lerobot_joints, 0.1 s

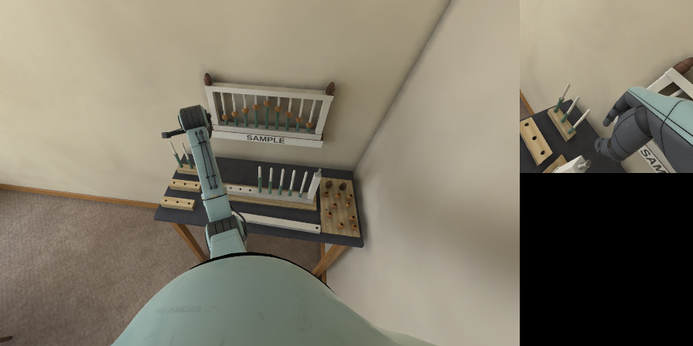R joints -10 34 94 -4 -88 6, 757 121 1070, 5 0 -100, 100 5 5, 15, tips 20 32 149, 21 80 151, 8 52 88, -13 48 79. Torso joints 715. Base. Head -9 53. Camera 104 -12 1687, 60 -10 -79, -16 -99 0
{"j1.pos": -9.9, "j2.pos": 33.9, "j3.pos": 93.9, "j4.pos": -4.4, "j5.pos": -88.0, "j6.pos": 5.5, "grip.pos": 13, "thumb_x.pos": 19.6, "thumb_y.pos": 32.1, "thumb_z.pos": 148.6, "index_x.pos": 20.7, "index_y.pos": 80.1, "index_z.pos": 150.5, "middle_x.pos": 8.3, "middle_y.pos": 51.8, "middle_z.pos": 88.1, "ring_x.pos": -13.4, "ring_y.pos": 48.1, "ring_z.pos": 78.9, "t1.pos": 714.9, "forward.pos": 0.0, "left.pos": 0.0, "turn_left.pos": 0.0, "pan.pos": -9.2, "tilt.pos": 52.6}

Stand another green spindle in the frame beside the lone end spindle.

{"j1.pos": -12.0, "j2.pos": 38.8, "j3.pos": 82.6, "j4.pos": -5.9, "j5.pos": -81.3, "j6.pos": 7.9, "grip.pos": 13, "thumb_x.pos": 19.6, "thumb_y.pos": 32.3, "thumb_z.pos": 148.6, "index_x.pos": 20.6, "index_y.pos": 80.1, "index_z.pos": 150.5, "middle_x.pos": 8.2, "middle_y.pos": 52.0, "middle_z.pos": 88.7, "ring_x.pos": -13.4, "ring_y.pos": 48.1, "ring_z.pos": 79.9, "t1.pos": 714.9, "forward.pos": -0.1, "left.pos": 0.0, "turn_left.pos": 0.0, "pan.pos": -9.1, "tilt.pos": 52.6}
